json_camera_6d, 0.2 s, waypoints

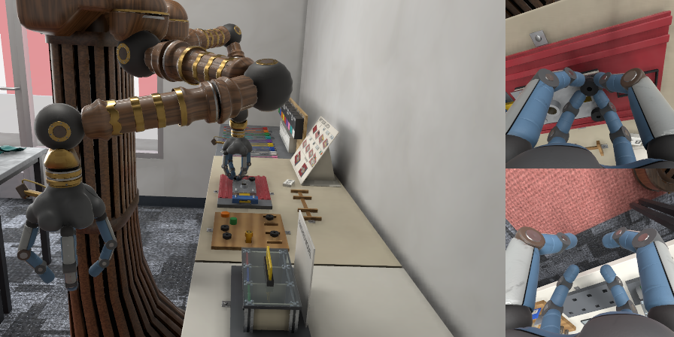R -349 197 821, -5 96 29, 93 -6 37, 60, tips 0 -40 179, 40 0 179, 0 40 179, -40 0 179. L -74 30 1907, -5 96 29, -54 -27 79, 26, tips 0 22 179, 23 -1 179, 0 -23 179, -23 0 180. Base. Camera 644, 5 -96 -29
{"right": {"position": [-0.349, 0.197, 0.821], "rotation": [-0.374, -0.288, 0.882, 0.926, -0.062, 0.372], "gripper": 0.060, "thumb": [0.000, -0.040, 0.179], "index": [0.040, 0.000, 0.179], "middle": [0.000, 0.040, 0.179], "ring": [-0.040, 0.000, 0.179]}, "left": {"position": [-0.074, 0.030, 1.907], "rotation": [-0.838, 0.116, -0.533, -0.543, -0.271, 0.795], "gripper": 0.026, "thumb": [0.000, 0.022, 0.179], "index": [0.023, -0.001, 0.179], "middle": [0.000, -0.023, 0.179], "ring": [-0.023, 0.000, 0.180]}, "base": [0.000, 0.000, 0.000]}

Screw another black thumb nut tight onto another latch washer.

{"right": {"position": [-0.350, 0.197, 0.821], "rotation": [-0.374, -0.289, 0.881, 0.926, -0.062, 0.372], "gripper": 0.060, "thumb": [0.000, -0.039, 0.179], "index": [0.040, 0.000, 0.179], "middle": [0.000, 0.040, 0.179], "ring": [-0.040, 0.000, 0.179]}, "left": {"position": [-0.074, 0.030, 1.907], "rotation": [-0.785, 0.140, -0.604, -0.618, -0.260, 0.742], "gripper": 0.029, "thumb": [0.000, 0.025, 0.179], "index": [0.025, -0.001, 0.178], "middle": [-0.001, -0.025, 0.178], "ring": [-0.025, 0.000, 0.179]}, "base": [0.000, 0.000, 0.000]}
